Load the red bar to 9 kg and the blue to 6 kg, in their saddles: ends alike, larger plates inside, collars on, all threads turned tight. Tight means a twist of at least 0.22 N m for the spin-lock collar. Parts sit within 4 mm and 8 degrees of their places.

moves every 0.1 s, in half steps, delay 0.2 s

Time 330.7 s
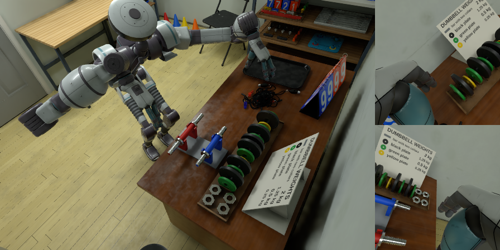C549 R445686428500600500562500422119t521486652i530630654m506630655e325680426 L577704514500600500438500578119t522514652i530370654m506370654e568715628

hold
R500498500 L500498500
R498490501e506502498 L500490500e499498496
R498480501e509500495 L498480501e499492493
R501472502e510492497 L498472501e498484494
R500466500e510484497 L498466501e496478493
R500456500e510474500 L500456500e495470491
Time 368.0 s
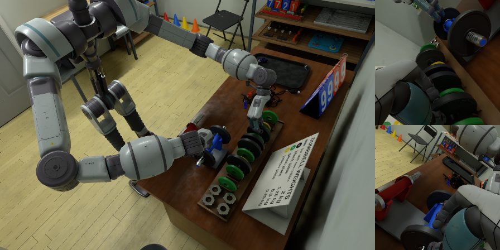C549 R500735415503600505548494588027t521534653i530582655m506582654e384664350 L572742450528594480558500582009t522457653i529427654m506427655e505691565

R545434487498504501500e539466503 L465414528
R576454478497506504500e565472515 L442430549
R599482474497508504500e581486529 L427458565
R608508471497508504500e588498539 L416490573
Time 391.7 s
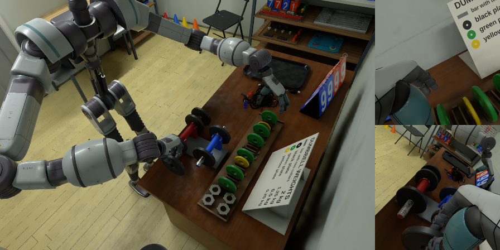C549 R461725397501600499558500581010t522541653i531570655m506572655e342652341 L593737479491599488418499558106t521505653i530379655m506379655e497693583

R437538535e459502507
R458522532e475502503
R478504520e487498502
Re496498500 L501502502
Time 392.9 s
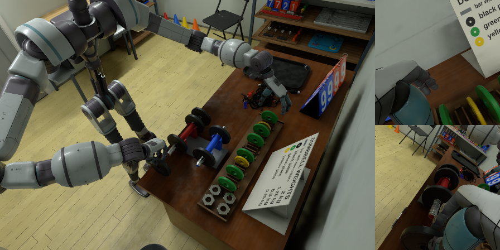C549 R447735405500600500558500581010t522541653i531570655m506572655e332653342 L594738480492599489418500558106t521505653i530379655m506379655e497694582

Rt506537484i497471486 Lt500507498i493494498m502554446
Lm501530456
Lm501509474
Lm501501490
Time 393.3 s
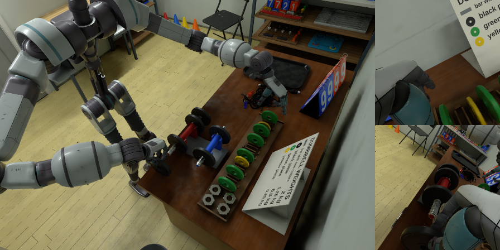C549 R447735404500600500558500581010t522541653i531570655m506572655e332653342 L594738480492599489418500558084t521513652i522371653m507444604e497694582

Lm501500495
hold
R500492504 L500504500t500493502i500507502
R501494515500502500500 L500514500500498500500t500488503i500512503m500500498
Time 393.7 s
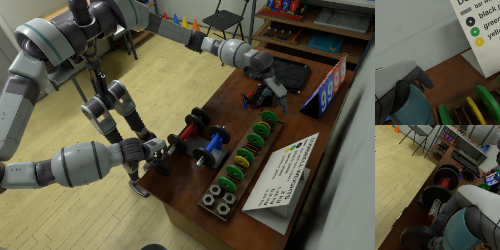C549 R447735404500600500558500581010t522541653i531570655m506572655e332653342 L594738480492599489418500558085t521514651i521371653m509445594e497694582

R503496530502504499500 L499530498t501494501i500506501m500500499
R512496543503506496500 L499546498t500495501i500505501
R522494549503506496500 L500552500t500489502i500510502m500500497
R527494551 L500550500t500501500i500499500m500500501
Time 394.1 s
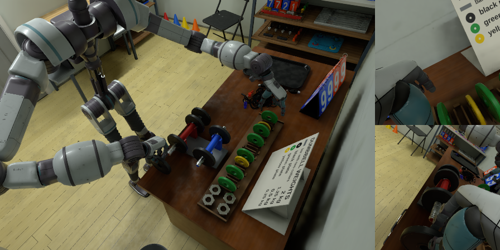C549 R447736409501600501560499580010t522541653i531570655m506572655e333654343 L594743479492599489418500557071t521505654i522380655m509445592e497695582

R527492545 L500542500t500503499
R522492531e532510502 L498540501
R515492522e525504501 L498532501
R512492519e520504499 L498526501
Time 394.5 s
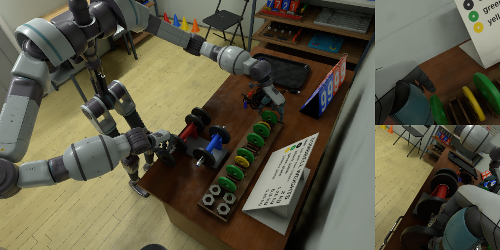C549 R453736418502600502561498579010t522541653i531570655m506572655e339659343 L594753479492599489418500557070t521504654i521380655m509445593e495698580

R509494518504500498500e514506502 L498518501t500497500i500502500
R512492516504500496500e510506502 L500508500t500495500i500504500
R515490517504500496500e510506502 Li500504500
R512494521e517508503 Lt500496500i500504500
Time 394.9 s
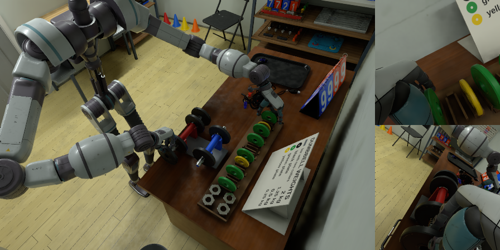C549 R456736422503600503562496579009t523541653i531570655m506571654e344661344 L594757479492599488418500557068t521502653i522382655m509445593e494700578

R509500513498500501500t503522493i498483493m500494497e516502501 Lt500496500i500504500
R504500507t500502500i500498500m500499500 Lt500496500i500504500
Rt500499500i500501500m500501500 Lt500501500i500504500
Rm500501500 Li500504500
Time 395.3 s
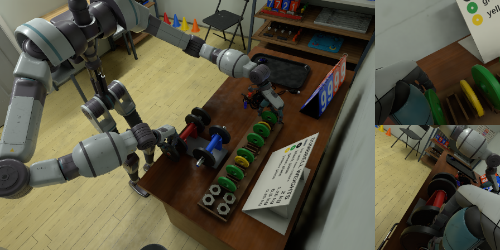C549 R458736425503600503561496579011t523539653i531570655m506571654e347662344 L594757479492599488418500557061t522498653i522387655m509445593e494699578

Rt500501499i500501500m500501500 Li500504500
Rt500500499i500501500m500501500 Lt500486501i500511501m500500498
Rt500497500i500505500m500505500 Lt501470499i502526499m500501496
Rt500494500i500511499m500509500 Lt502456495i504539495
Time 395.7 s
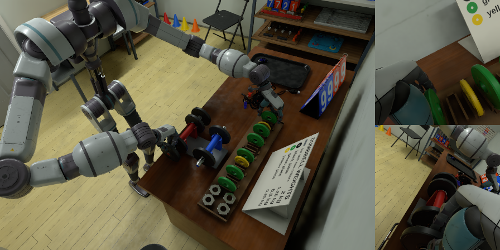C549 R458736425503600503561496579014t522538653i531572655m506573655e347662344 L594758479492599489418500557061t521499653i522390655m509445593e494700578

Rt499494500i499509499 Li504539495m500500496
Rt499498500 Lt502458495i504541494m500500496
Rt499501500i499501500 Lm500500496
Lm500500496
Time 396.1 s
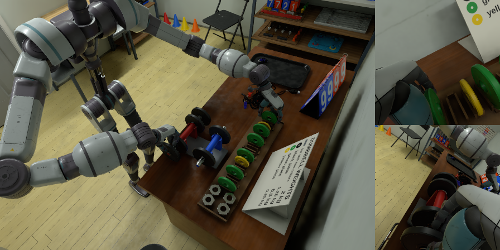C549 R458736425503600503561496579029t522532653i531582654m506581655e347662344 L594758479492599489418500557056t521495654i521391655m509446588e494700578

hold
Lm500500496
hold
Lm500500496
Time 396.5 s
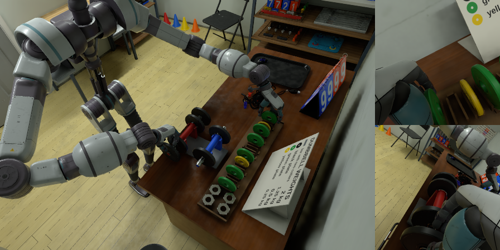C549 R458736425503600503561496579028t521534653i530582654m506582655e347662344 L594758479492599489418500557056t521495654i521391655m509446583e494700578

hold
Lm500499498
R500494500
R500482500
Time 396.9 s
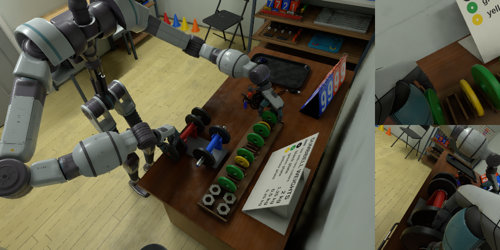C549 R458736425503600503561496579028t521534653i530582654m506582655e347662344 L594758479492599489418500557056t521495654i521391655m509446579e494700578

R500464500t500497500i500503500m500503500
R500446500t500494500i500507500m500507500
R508432494500506500500t500491500i500510500m500509500 L500492500
R522420485503516501500t500489500i500511500m500511500 L500482500
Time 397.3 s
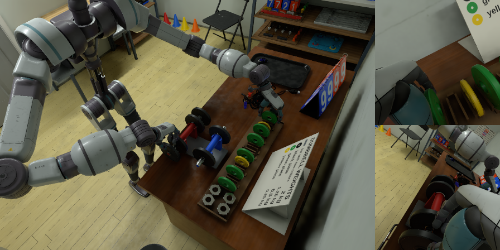C549 R458731425503600503561496579031t521532653i530583655m506584655e347660343 L594758479492599489418500557057t521495654i521391655m509445579e494700578

R539422474503526501500t500489500i500511500m500511500 L500464500
R547440468504534503500t500488500i500511500m500511500 L500446500
R554458464505538502500t500488500i500511500m500511500e515484495 L486432503
R557472461505540502500t500488500i500511500m500511500 L461428506
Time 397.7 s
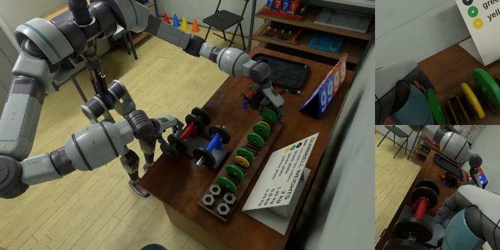C549 R465715420503600504574495567061t521518653i530599655m506599655e348655342 L594752479492599488418500557057t521495654i521391655m509445579e494698580

R558480460503540501500t500489500i500511500m500511500 L434438510
R558488460503540501500t500489500i500511500m500511500 L409460514
R559496457503540501500t500489500i500510500m500511500 L394482516e462496572
R561504456503540501500t500491500i500508500m500508500 L388496517e458496570
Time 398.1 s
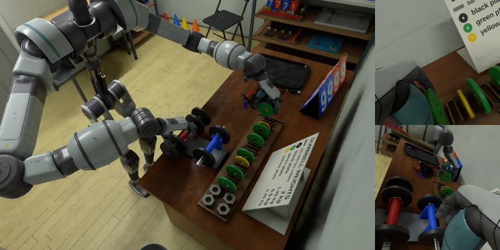C549 R475710413502600507588495546086t521505653i530611655m506611655e351653341 L585741481493599489418500557057t521495654i521391655m509445579e493696586

R561510456502540499500 L389502515e458498563
R560516459502540499500 L389508515e456500560
R558522460503540501500 L390514516e454500556
R558524460503540501500 L392512516e454500552
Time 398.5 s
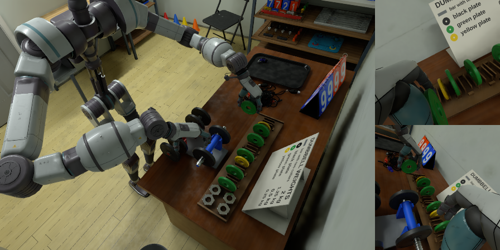C549 R488711404503600509598495519106t521495653i530621655m506621655e357656342 L562740484493599488418501557057t521495654i521391655m509445579e484696601

R557528458500540500500 L392512516e455498549
R555536462501540502500 L390518516e453500545
R556536464503540501500 L392518516e451500542
R553538463503540501500 L393516515e451502540
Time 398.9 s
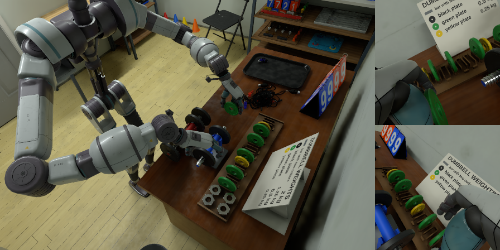C549 R501716396505599510599496490106t521495653i530621655m506621655e365661345 L539744487493599489418501557057t521495654i521391655m509445579e475696612

R551544464500540500500 L395516514e451502536
R550550466501540502500 L402518513e453504532
R552548465501538502500 L420512510e461502524
R553558463501532502500 L446510509e472502516
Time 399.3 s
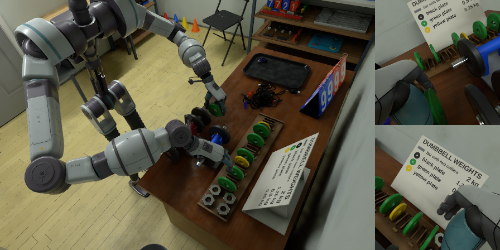C549 R512724389506599511593499462106t521495653i530621655m506621655e374668349 L517748490493599488418501557057t521495654i521391655m509445579e464697620

R548554467500524500500 L471502505t501458495m500499500e487500509
R533544477 L487500502e497498504
R518528487497504499500
R508508494
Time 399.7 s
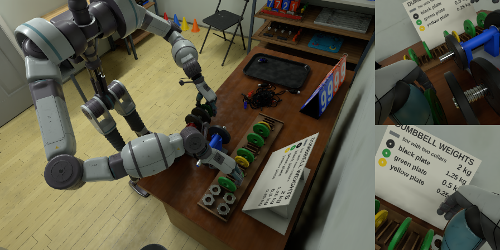C549 R523735381507599512583501444106t521495653i530621655m506621655e385676356 L507750492492599489418500557057t520495654i521391655m509444579e457698624

hold
hold
hold
hold
